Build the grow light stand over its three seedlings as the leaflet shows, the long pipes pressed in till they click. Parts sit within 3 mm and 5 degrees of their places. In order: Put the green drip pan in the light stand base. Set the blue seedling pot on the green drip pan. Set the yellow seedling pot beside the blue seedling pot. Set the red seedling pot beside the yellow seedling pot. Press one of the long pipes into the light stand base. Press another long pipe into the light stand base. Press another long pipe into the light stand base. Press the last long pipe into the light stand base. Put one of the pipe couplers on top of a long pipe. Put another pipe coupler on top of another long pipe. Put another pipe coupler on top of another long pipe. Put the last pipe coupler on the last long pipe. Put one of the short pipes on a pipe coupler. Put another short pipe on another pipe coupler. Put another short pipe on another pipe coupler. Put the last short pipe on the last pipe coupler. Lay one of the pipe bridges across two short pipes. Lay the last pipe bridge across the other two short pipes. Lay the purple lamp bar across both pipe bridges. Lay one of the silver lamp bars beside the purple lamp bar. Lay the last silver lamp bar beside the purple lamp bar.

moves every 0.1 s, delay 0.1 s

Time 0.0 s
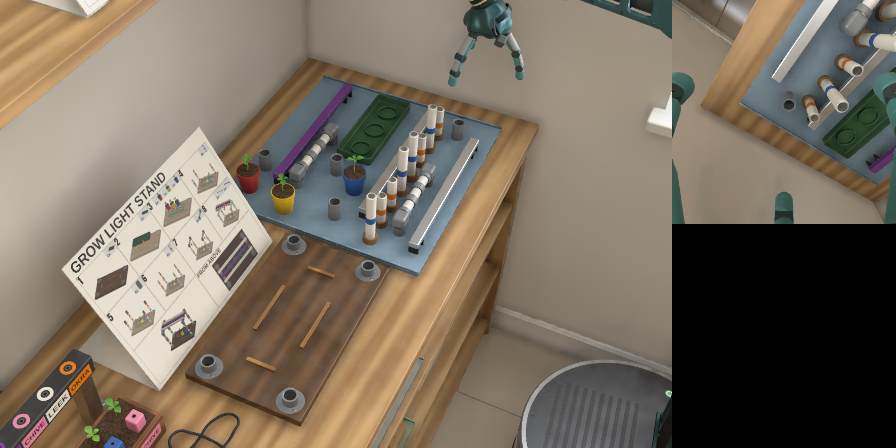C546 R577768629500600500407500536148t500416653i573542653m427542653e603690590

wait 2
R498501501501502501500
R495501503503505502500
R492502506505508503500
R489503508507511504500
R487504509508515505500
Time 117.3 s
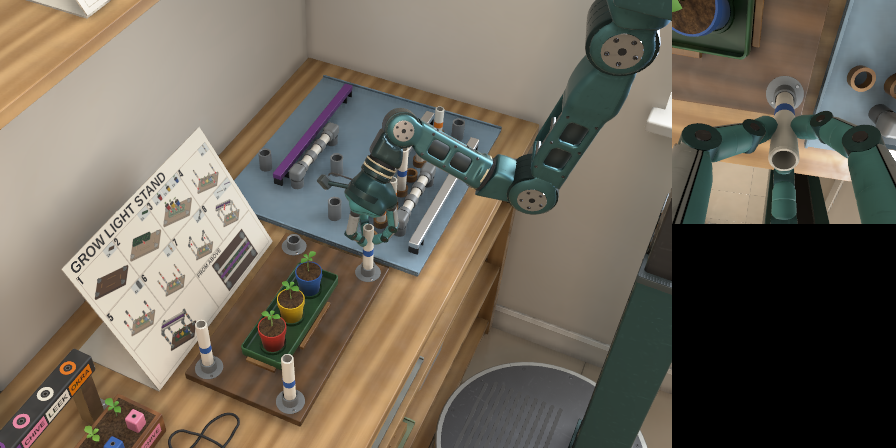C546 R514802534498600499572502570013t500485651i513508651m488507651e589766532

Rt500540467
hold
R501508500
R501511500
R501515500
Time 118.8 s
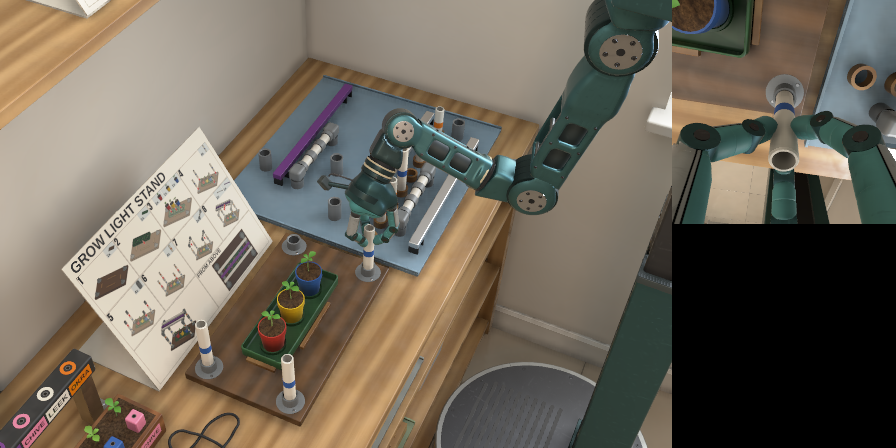C546 R515802534499600499572501570013t500485651i513508651m488507650e589766532

hold
R501500500
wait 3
R500500500500500500500
hold
hold
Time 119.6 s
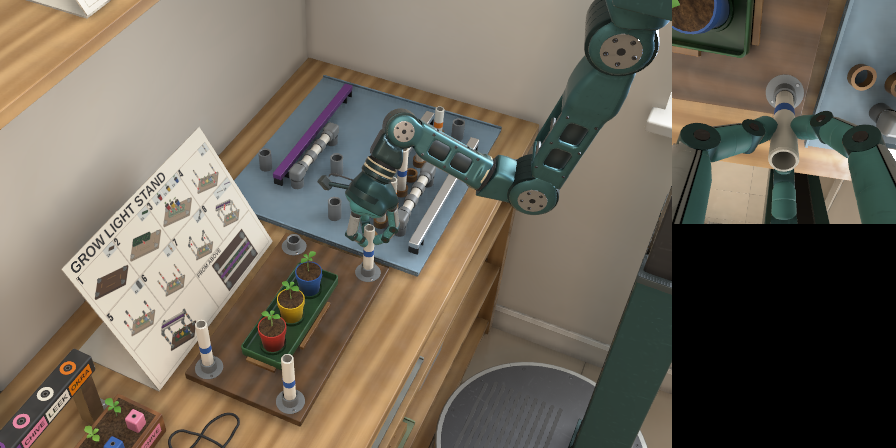C546 R515802534498600500572502570013t500485651i513508651m488507650e589766532

hold
Rt500531479i463478467m537479467
Rt500510495i487492493m513493493
Rt500499500i500500501m500500501
Rt500499500i501500500m499500500
Rt500499499i501500499m499500499
Rt500499499i501501499m499501499
Rt500495500i505503500m495503500
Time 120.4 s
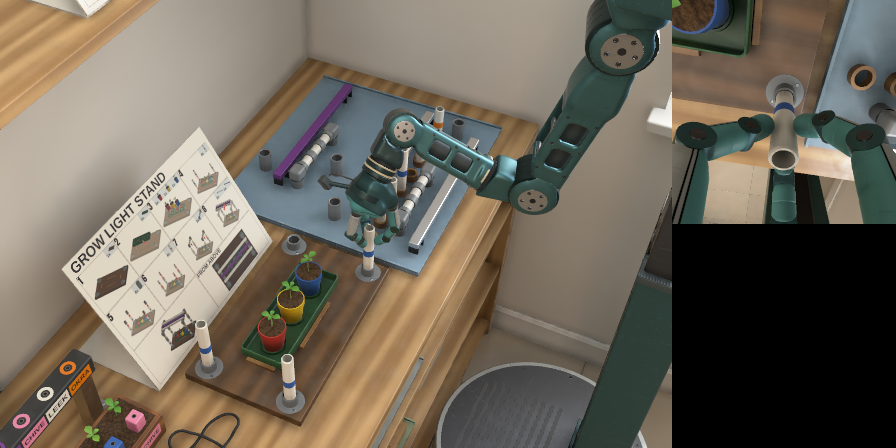C546 R515802534498600500572502570019t500482651i515509652m485509651e589766532

Rt500493501i506504501m493504501
hold
Rt500498501m497502501
R500498500
R500490500
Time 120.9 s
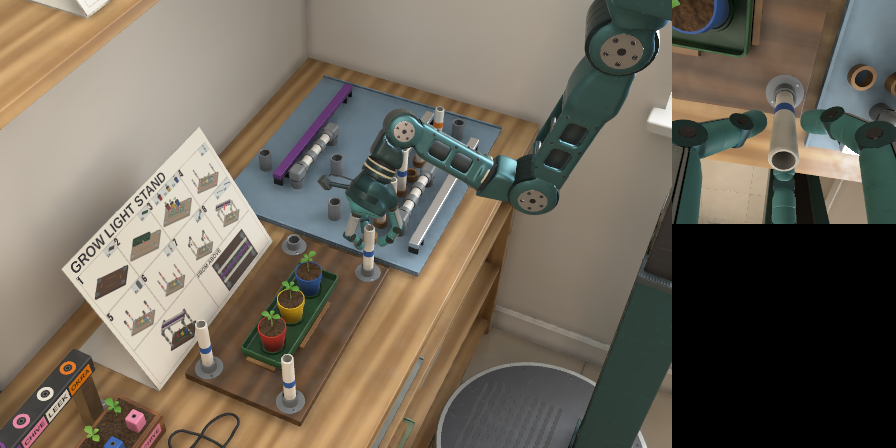C546 R515802534498600499572502570033t500475652i521512652m479512652e589766532

R500481500
R499474500
R499472505500501499500
R500476521500506499500
R501483538500511499500
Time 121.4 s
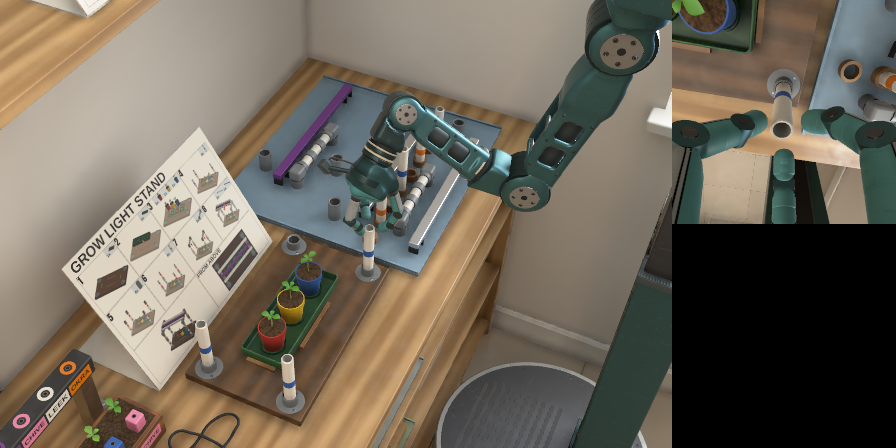C546 R514791535499600500573501569033t500476652i522512652m478512652e585765533

R503490549500514500500
R505493551500514500500
R509496551501514500500
R512498551501514499500
R514500550501514499500
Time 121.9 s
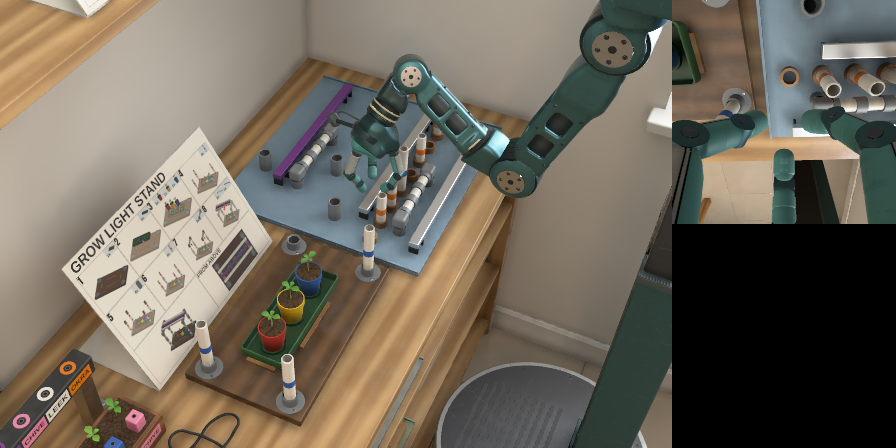C546 R517787560499600500587501549033t500476652i522512652m478512652e583763541

R516500549500514499500
R519501547501514500500
R522502545501513500500
R523504541501513500500
R522506537500512499500
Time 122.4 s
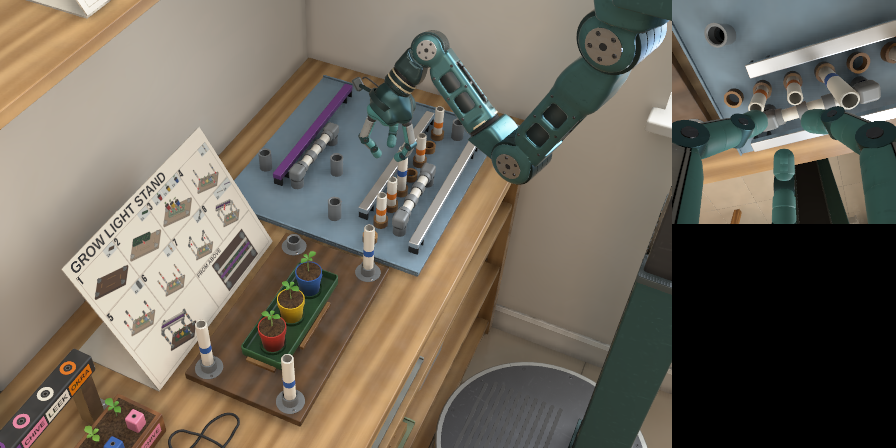C546 R527787584499600500596501527033t500476652i522512652m478512652e585762548

R519509531500510499500
R516510524501507500500
R510507513501504500500
hold
hold
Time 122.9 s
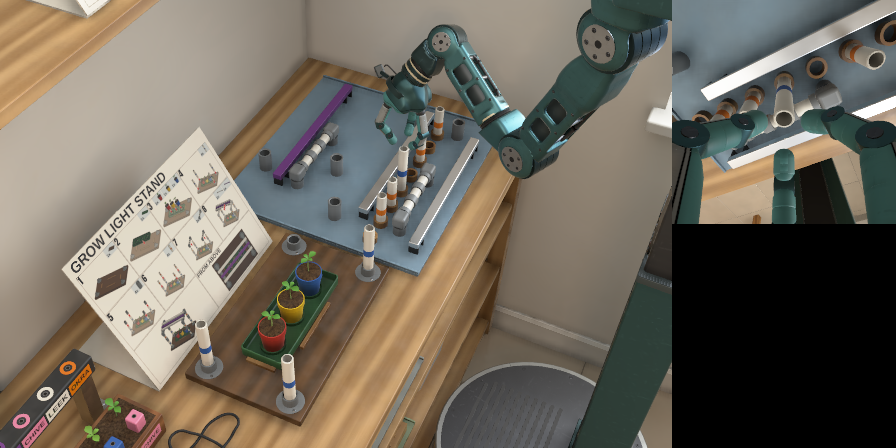C546 R535791597500600500599500513033t500476652i522512652m478512652e589762552

R499500499
hold
hold
hold
R499500499
hold
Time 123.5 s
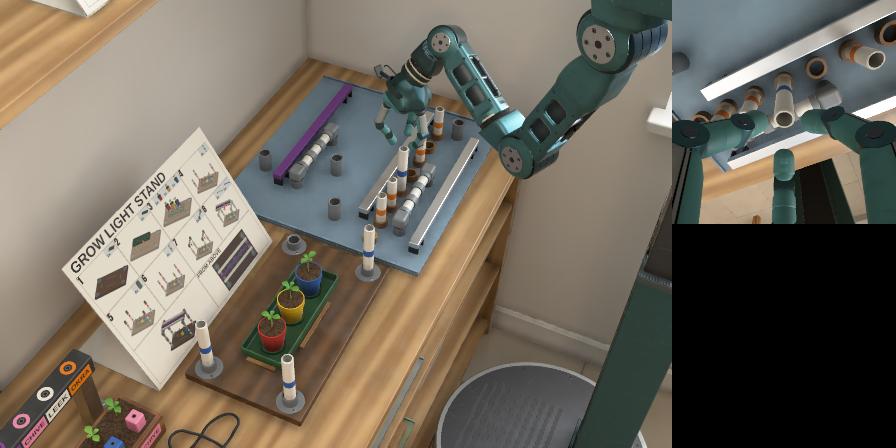C546 R535791596500600500599500513033t500476652i522512652m478512652e589762552

hold
hold
R501506501
R502512501
R501515500
R500516500
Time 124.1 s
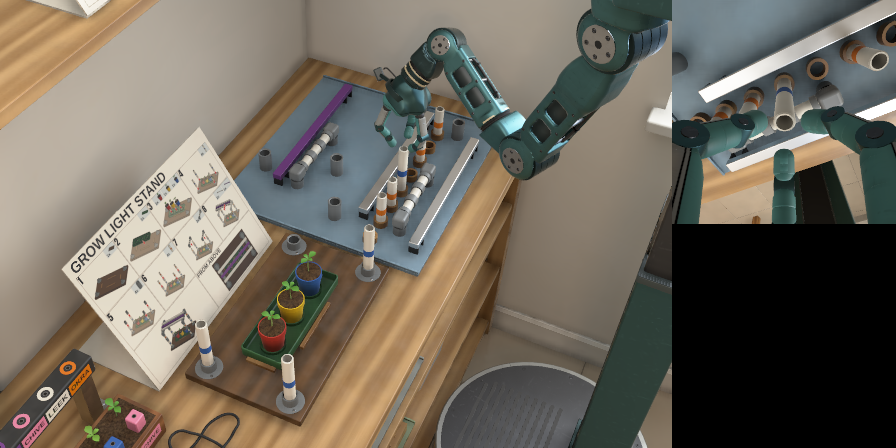C546 R535793596500600500599500514033t500476652i522512652m478512652e590763551

R500516500
R500515500
R500513500
R500511500
R500509500
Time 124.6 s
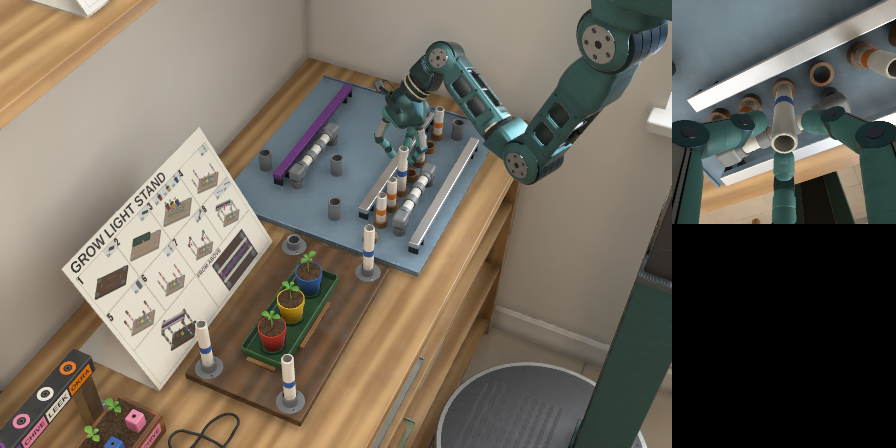C546 R535801596500600500599500513033t500476652i522512652m478512652e591763549

R500508500
hold
R500502500
hold
Rt500504500i496498500m504498500
hold
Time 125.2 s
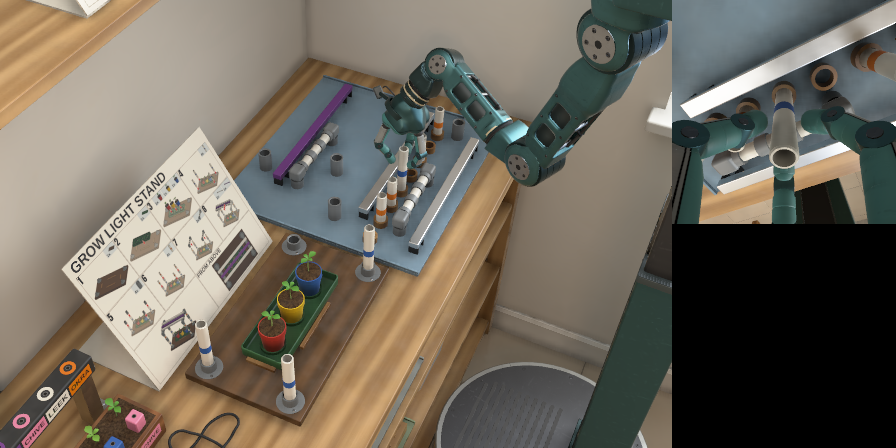C546 R535804596500600500599500513033t500476652i522512652m478512652e592764548

Rt500504500i496498500m504498500
Rt500504500i496498500m504497500
Rt500504500i496498500m504498500
Rt500504500i496498500m504497500
Rt500504500i496497500m505497500
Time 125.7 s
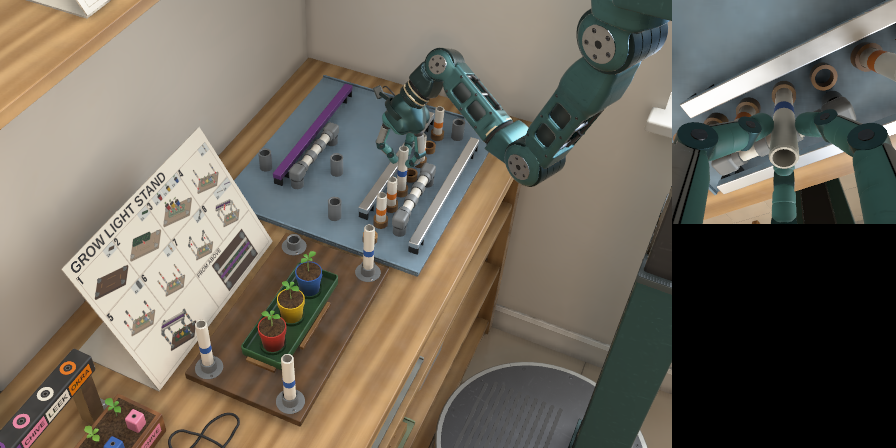C546 R535804596500600500599500513021t500482652i516509652m484509653e592764548

Rt500502499i496498498m504498498
Rt500508496i489493494m511494494
R500500500t500514492i482489488m518490488
R500498500t500515492i480489487m520489487
R500494500i481489488
R500489500
